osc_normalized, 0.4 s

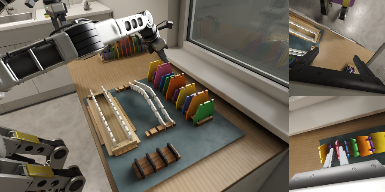R 708 -205 163, 46 -10 -88, -22 -98 -1, 16. L 391 103 294, 0 0 -100, 0 100 0, 110. Base. Camera 179 -728 528, 48 63 -61, 77 -64 -5

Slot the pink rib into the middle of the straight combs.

[0.002, 0.000, -0.024, 0.000, 0.000, 0.000, 0.72, 0.000, 0.000, 0.000, 0.000, 0.000, 0.000, -1.00, 0.000, 0.000, 0.000]
